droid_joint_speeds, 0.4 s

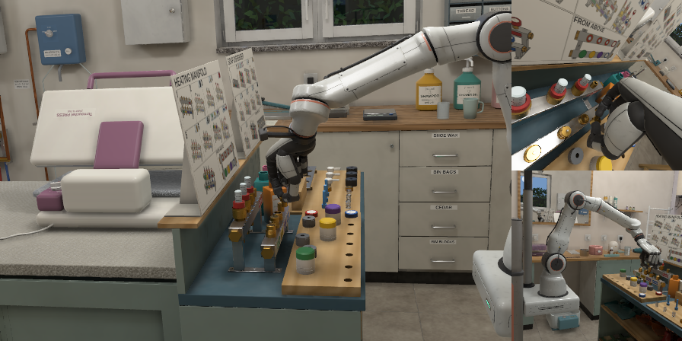R joints -2 12 102 -58 65 64, 642 -87 979, -2 0 -100, 51 -86 -1, 4, tips 24 49 154, 25 84 156, 9 63 90, -14 60 80, -31 60 72. Torso joints 441. Base. Camera 450 1349 1435, 17 -95 -25, -98 -17 -5

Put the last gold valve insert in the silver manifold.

[0.01, 0.06, -0.04, 0.05, -0.13, -0.06, 1.00, 0.000, 0.000, 0.000, 0.000, 0.000, 0.000, 0.000, 0.000, 0.000, 0.000, 0.000, 0.000, 0.000, 0.000, 0.000, 0.000, 0.000, 0.000, 0.000]
